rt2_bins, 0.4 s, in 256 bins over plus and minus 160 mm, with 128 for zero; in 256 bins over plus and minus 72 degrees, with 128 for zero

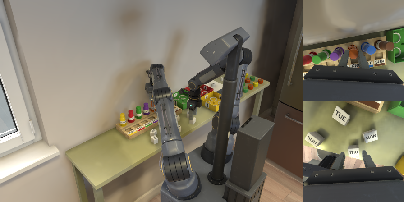R 328 -309 54, 0 0 -100, 24 -97 0, 51. L 570 -223 126, 24 -10 -97, -39 -92 0, 27. Camera -459 908 1053, 58 -62 -53, -74 -67 -2

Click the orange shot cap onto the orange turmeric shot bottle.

0 128 128 128 128 128 128 137 128 129 128 128 128 128 255
